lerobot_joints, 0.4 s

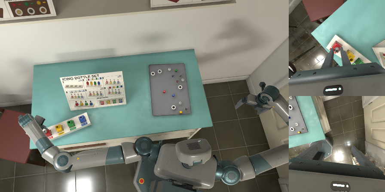R joints 115 58 -86 115 -67 107 -119, 480 -318 320, 0 0 -100, 0 -100 0, 128. L joints 84 121 -89 63 -86 88 -153, 36 927 113, 0 0 -100, 100 -10 0, 27. Torso joints 647. Base. Camera -121 212 1659, 36 8 -93, 27 -96 2
{"right_j1.pos": 114.8, "right_j2.pos": 58.0, "right_j3.pos": -85.8, "right_j4.pos": 115.5, "right_j5.pos": -66.5, "right_j6.pos": 106.6, "right_j7.pos": -118.6, "right_grip.pos": 100, "left_j1.pos": 84.4, "left_j2.pos": 120.6, "left_j3.pos": -88.7, "left_j4.pos": 63.1, "left_j5.pos": -85.9, "left_j6.pos": 88.2, "left_j7.pos": -153.1, "left_grip.pos": 21, "t1.pos": 646.6, "forward.pos": 0.0, "left.pos": 0.0, "turn_left.pos": 0.0}

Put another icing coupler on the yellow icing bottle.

{"right_j1.pos": 114.8, "right_j2.pos": 58.0, "right_j3.pos": -85.8, "right_j4.pos": 115.5, "right_j5.pos": -66.5, "right_j6.pos": 106.6, "right_j7.pos": -118.6, "right_grip.pos": 100, "left_j1.pos": 82.1, "left_j2.pos": 121.6, "left_j3.pos": -84.2, "left_j4.pos": 66.4, "left_j5.pos": -85.9, "left_j6.pos": 90.8, "left_j7.pos": -150.6, "left_grip.pos": 21, "t1.pos": 646.6, "forward.pos": -0.2, "left.pos": 0.1, "turn_left.pos": 0.0}
